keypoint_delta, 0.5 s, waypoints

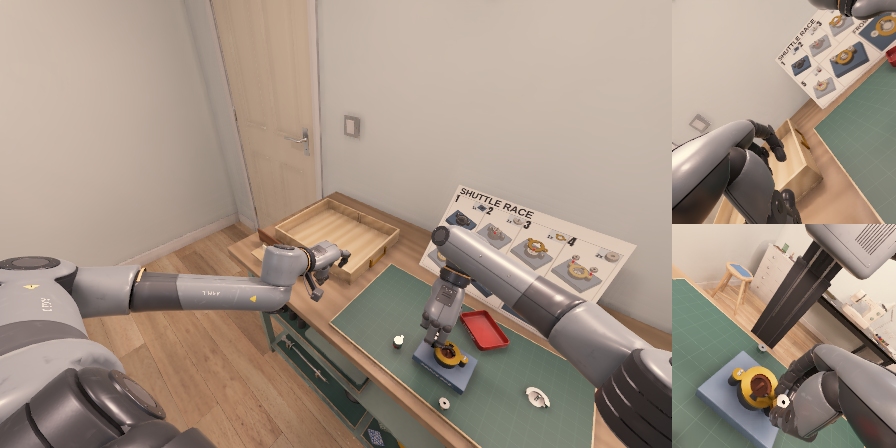R 242 563 343, 0 100 0, -62 0 -79, 13, tips 18 32 123, 25 62 124, 6 61 124, -14 43 56. L -9 514 503, 12 94 33, -64 32 -69, 20, tips 17 -21 108, 26 -72 109, 6 -44 75, -13 -40 66. Camera 1439, 0 57 82, 100 0 0

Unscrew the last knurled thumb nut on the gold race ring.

R499500499525499496478500504t500490500i501509500m500508500r500499505 L500500499498501498503498504t500500500i500500500m500500500r500500500
